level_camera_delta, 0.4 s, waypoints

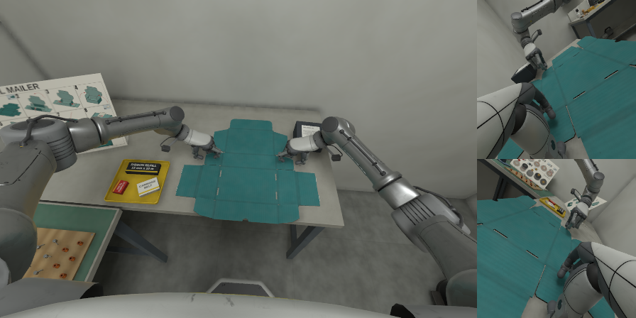R 212 695 493, -14 99 2, -98 -14 14, 26, tips 15 21 122, 17 80 124, 7 47 80, -11 43 71. L -126 694 518, 14 99 0, -99 14 1, 26, tips 15 -22 122, 17 -80 124, 7 -47 80, -11 -44 71. Base. Head 3 53. Camera 709, 0 80 59, 100 0 0

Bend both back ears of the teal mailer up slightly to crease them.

R494510500t500500500i499500501m500499500r500500499 L506510500500500500499t500499500i500500500m500500501r500501500 B500500500 E501500
